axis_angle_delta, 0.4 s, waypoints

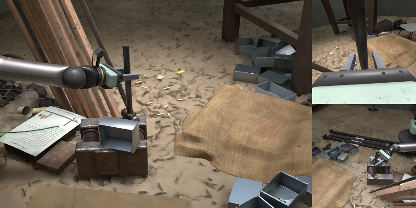R 673 -395 324, 75 -62 -23, -64 -77 0, 46. Base. Camera -538 -801 951, 83 22 -51, 24 -97 -2

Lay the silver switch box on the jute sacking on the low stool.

position: -4.3 3.2 0.0; rotation: -0.04 -0.31 0.95 1.0; gripper: 3.3
base: 0.0 0.0 0.0
